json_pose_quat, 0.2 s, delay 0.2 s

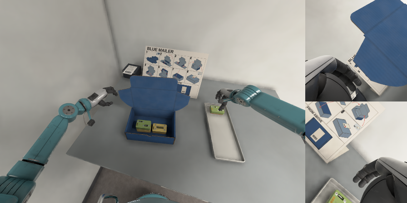R 591 -383 109, 10 -1 -100, 98 -16 10, 66, tips 15 6 125, 21 87 126, 4 87 126. L 582 218 153, 53 -36 -77, -63 43 -64, 36, tips 15 -21 124, 21 -73 125, 4 -73 125. Base. Head 0 48. Camera 121 0 645, 67 0 -75, 0 -100 0
{"right": {"position": [0.591, -0.383, 0.109], "rotation": [0.034, 0.761, 0.647, 0.034], "gripper": 0.066, "thumb": [0.015, 0.006, 0.125], "index": [0.021, 0.087, 0.126], "middle": [0.004, 0.087, 0.126]}, "left": {"position": [0.582, 0.218, 0.153], "rotation": [0.158, -0.439, 0.831, -0.302], "gripper": 0.036, "thumb": [0.015, -0.021, 0.124], "index": [0.021, -0.073, 0.125], "middle": [0.004, -0.073, 0.125]}, "base": [0.000, 0.000, 0.000], "head": [0.002, 0.841]}

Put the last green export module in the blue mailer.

{"right": {"position": [0.609, -0.411, 0.107], "rotation": [0.047, 0.762, 0.645, 0.040], "gripper": 0.067}, "left": {"gripper": 0.037, "thumb": [0.015, -0.022, 0.124], "index": [0.021, -0.072, 0.125], "middle": [0.004, -0.072, 0.126]}}
